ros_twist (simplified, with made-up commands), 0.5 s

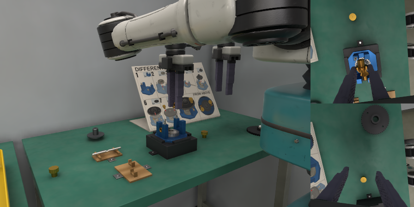R 510 -200 182, 0 0 -100, -96 29 0, 66. L 502 42 158, 0 0 -100, -100 -3 0, 27. Base. Camera -154 526 351, 83 -51 -23, -53 -85 -1

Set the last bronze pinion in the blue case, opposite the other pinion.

right_twist: {linear: {x: 0.000, y: 0.000, z: 0.000}, angular: {x: 0.00, y: 0.00, z: 0.00}}
right_gripper: {position: 0.066}
left_twist: {linear: {x: 0.000, y: 0.004, z: -0.069}, angular: {x: 0.00, y: 0.00, z: 0.00}}
left_gripper: {position: 0.000}
cmd_vel: {linear: {x: 0.000, y: 0.000}, angular: {z: 0.000}}
